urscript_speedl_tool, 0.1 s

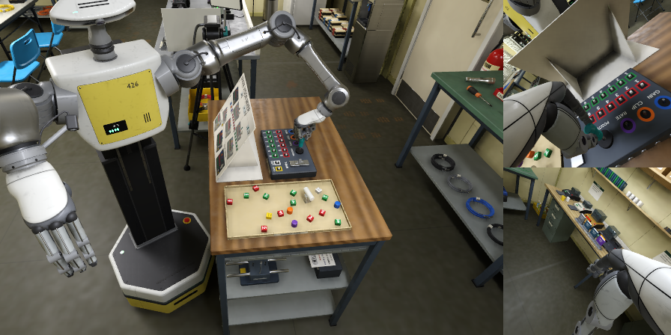R -299 476 312, 0 100 0, 57 0 -82, 104, tips 9 -10 133, 25 112 135, 7 113 135, -11 113 131. L 233 784 1012, -1 100 0, 99 1 13, 9, tips 16 -32 134, 17 -64 136, 7 -49 68, -11 -47 61. Base. Camera 899, 2 69 73, 100 -3 0

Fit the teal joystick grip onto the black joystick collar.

speedl(in_tool([0.000, 0.000, 0.000, 0.00, 0.00, 0.00]), a=5) # right
rq_move(0) # right
set_thumb([0.000, 0.000, 0.000]) # right
set_index([0.000, 0.000, 0.000]) # right
set_middle([0.000, 0.000, 0.000]) # right
set_ring([0.000, 0.000, 0.000]) # right
speedl(in_tool([0.004, 0.002, 0.003, 0.00, 0.00, 0.00]), a=5) # left
rq_move(255) # left
set_thumb([0.000, 0.000, 0.000]) # left
set_index([0.000, 0.000, 0.000]) # left
set_middle([0.000, 0.000, 0.000]) # left
set_ring([0.000, 0.000, 0.000]) # left
set_base([0.000, 0.000, 0.00])
